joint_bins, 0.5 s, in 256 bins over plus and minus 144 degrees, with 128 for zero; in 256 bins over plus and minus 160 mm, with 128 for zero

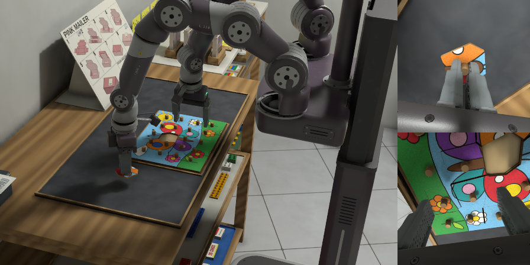R joints -33 22 61 71 -14 30 134, 370 -17 80, 0 -15 -99, 100 3 0, 86. L joints 13 49 19 91 -1 20 23, 460 282 63, 0 1 -100, -57 82 0, 10. Torso joints 758. Base. Camera -157 1605 1041, 25 -82 -51, -95 -32 4

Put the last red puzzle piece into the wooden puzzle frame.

136 117 127 146 125 116 80 255 116 125 130 132 128 125 94 1 128 128 128 128
